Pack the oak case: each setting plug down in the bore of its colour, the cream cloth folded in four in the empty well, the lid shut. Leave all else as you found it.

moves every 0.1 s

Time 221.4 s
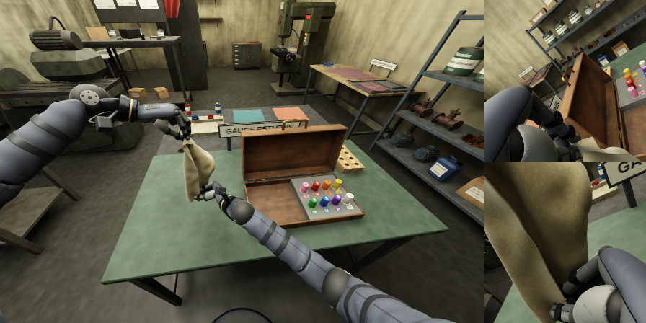C542 R457633344410542507507500600000t516538626i522552626m504552627r487548622l473549610e562631270 L456573356538591517418542462000t514464625i523451625m506450625r490457556l478458551e376567279 E500542

Rt500517494i498490496m501494496
hold
hold
Rt501518494
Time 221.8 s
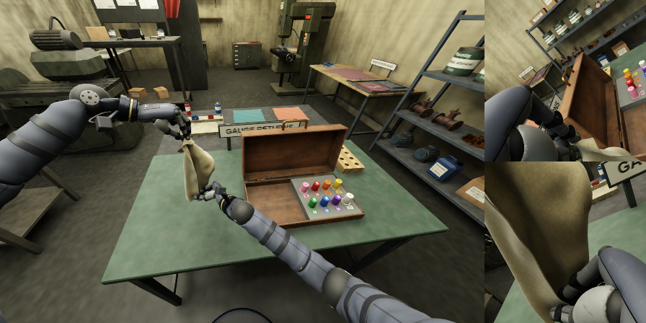C542 R457633344410542507507500600000t515537626i520550625m504552627r487547622l473549610e562631270 L456573356538591517418542462000t514464625i523451625m506450625r490457556l478458551e376567279 E500542

Ri500492497
hold
hold
hold
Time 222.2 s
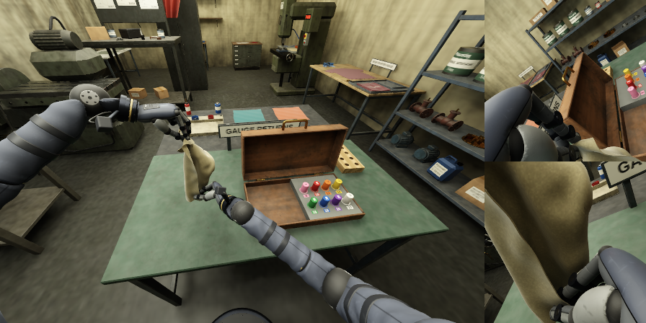C542 R457633344410542507507500600000t516537626i521549625m504552627r487547622l473549610e562631270 L456573356538591517418542462000t514464625i523451625m506450625r490457556l478458551e376567279 E500542

hold
hold
hold
hold
